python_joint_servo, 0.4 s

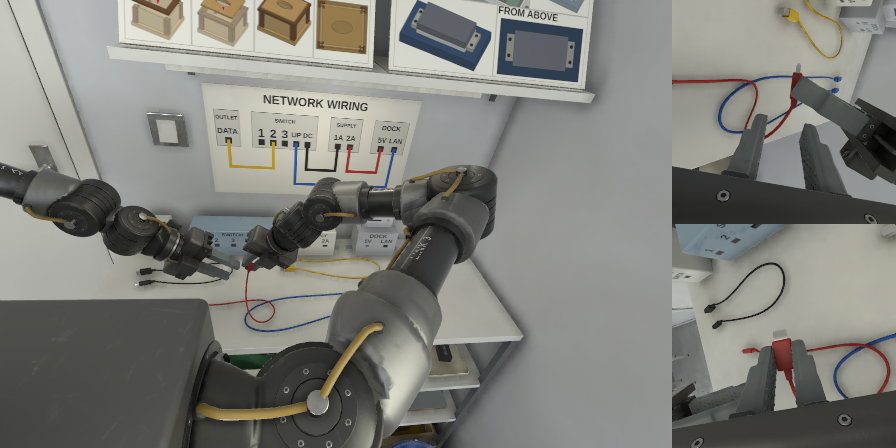R joints 102 45 -114 118 -35 -7 -17, 532 -152 121, 30 54 -79, 3 -83 -55, 16. L joints 101 13 -119 108 -11 -10 3, 496 -108 136, 15 -77 -62, 0 -62 78, 31. Torso joints 685. Base. Camera -46 -238 654, 81 -15 -57, -11 -99 11
right.servo_j([1.782, 0.785, -1.997, 2.065, -0.603, -0.115, -0.302])
right.gripper.move(0.016)
left.servo_j([1.755, 0.225, -2.083, 1.886, -0.185, -0.173, 0.060])
left.gripper.move(0.031)
torso.move(0.685)
base.move(0.000, 0.000, 0.000)

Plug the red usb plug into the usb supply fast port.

right.servo_j([1.858, 0.800, -2.079, 1.910, -0.742, -0.050, -0.452])
right.gripper.move(0.000)
left.servo_j([1.889, 0.420, -2.163, 2.051, -0.247, -0.145, 0.029])
